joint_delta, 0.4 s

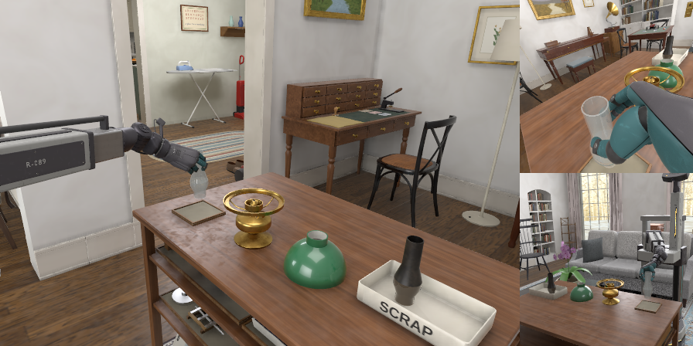R joints -29 85 91 129 49 -53, 741 263 970, 64 38 -67, 51 -86 0, 34, tips 15 19 122, 24 68 123, 6 68 123, -8 28 66, -17 30 58. Torso joints 636. Base. Camera 161 -825 1384, 58 74 -34, 79 -61 2

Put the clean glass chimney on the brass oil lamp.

R540584492545561427485t502518496i499492498m500492497r500500497l501500501
